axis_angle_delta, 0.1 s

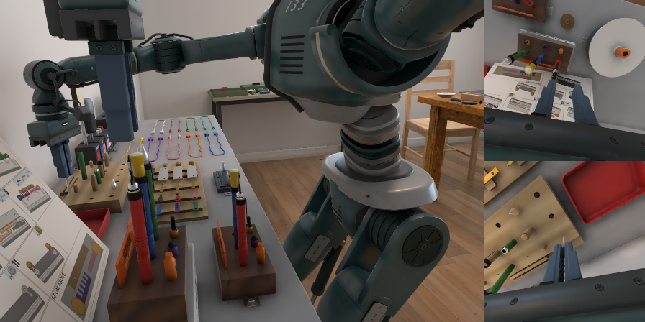R 600 -115 106, -1 -1 -100, 30 95 -1, 4. L 379 358 291, 1 -2 -100, 0 100 -2, 27. Base. Camera 321 699 354, -14 -94 -30, -99 16 -5

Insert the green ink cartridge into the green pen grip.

right position: -0.1 -0.3 3.8; gripper: 0.0
left position: 0.0 0.0 0.0
base: 0.0 0.0 0.0
